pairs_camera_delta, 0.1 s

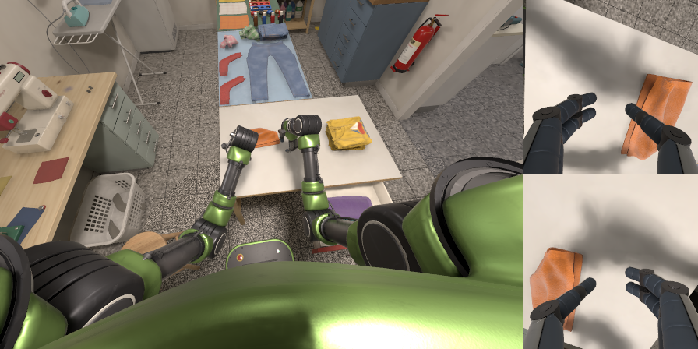R 116 -145 838, -3 37 93, 52 80 -30, 40, tips 0 -29 146, 12 28 147, -12 28 147. L -83 -98 815, -2 36 93, -32 -88 34, 40, tips 0 29 146, 12 -28 147, -12 -28 147. Base. Head -9 63. Camera 1599, 0 -45 -89

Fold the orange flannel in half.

R: position x=-14 y=-30 z=+19 rotation rx=-0.5 ry=+0.8 rz=+0.9 grip=+1 thumb thumb_x=+0 thumb_y=+0 thumb_z=+0 index index_x=+0 index_y=+0 index_z=+0 middle middle_x=+0 middle_y=+0 middle_z=+0 | L: position x=-16 y=-34 z=+20 rotation rx=-0.4 ry=+0.5 rz=+1.1 grip=+1 thumb thumb_x=+0 thumb_y=+0 thumb_z=+0 index index_x=+0 index_y=+0 index_z=+0 middle middle_x=+0 middle_y=+0 middle_z=+0 | base forward=+0 left=+0 turn_left=+0.0
